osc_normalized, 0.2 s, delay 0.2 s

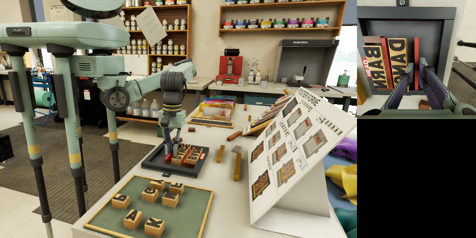R 540 -124 24, 0 0 -100, -100 0 0, 12. Base. Camera 787 -818 365, -29 91 -29, 95 31 2

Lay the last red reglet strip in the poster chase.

[-0.071, 0.003, 0.030, 0.000, 0.000, 0.000, 0.80, 0.000, 0.000, 0.000]
